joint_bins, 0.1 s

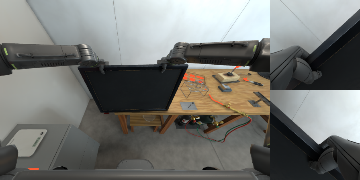R joints 118 41 -122 102 66 -51 70, 609 -172 1242, 9 0 -100, 99 4 9, 4, tips 13 29 103, 17 46 105, 3 46 105, -10 47 102, -23 52 91. L joints 119 45 -124 105 64 -54 74, 597 197 1239, 9 1 -100, -99 -3 -9, 4, tips 12 -29 103, 17 -45 105, 3 -46 105, -11 -46 102, -23 -51 92. Torso joints 924. Base. Head 0 49. Camera 134 -1 1591, 66 0 -75, 0 -100 0

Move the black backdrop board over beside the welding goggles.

128 128 128 128 128 128 128 0 128 128 128 128 128 128 128 128 128 128 128 128 128 128 128 128 128 128 129 128 128 128 0 128 128 128 128 128 128 128 128 128 128 128 128 128 128 128 128 128 128 128 128 128
